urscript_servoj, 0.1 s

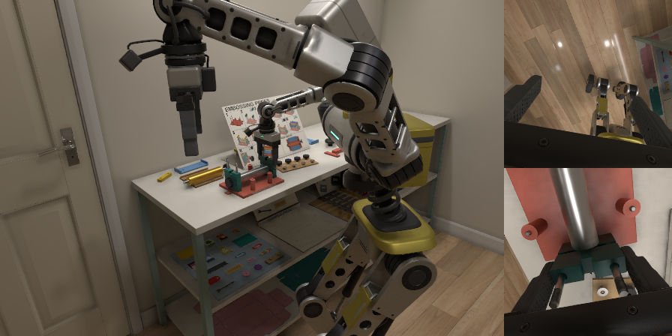R joints 73 112 -85 121 -90 78 -25, 244 -477 83, 0 0 -100, 57 -82 0, 79. L joints -33 146 50 59 130 -111 16, 458 316 442, 0 0 -100, 0 -100 0, 110. Torso joints 371. Base. Camera 398 914 622, -6 -92 -38, -100 8 -5
servoj([1.2795, 1.9478, -1.4844, 2.1180, -1.5787, 1.3566, -0.4356]) # right
rq_move(71) # right
servoj([-0.5753, 2.5565, 0.8665, 1.0227, 2.2669, -1.9444, 0.2778]) # left
rq_move(0) # left
set_torso([0.371])
set_base([0.000, 0.000, 0.0000])

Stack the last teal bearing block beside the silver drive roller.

servoj([1.2720, 1.9446, -1.4968, 2.1168, -1.5881, 1.3382, -0.4337]) # right
rq_move(99) # right
servoj([-0.5750, 2.5559, 0.8664, 1.0242, 2.2668, -1.9437, 0.2784]) # left
set_base([0.000, 0.000, 0.0001])
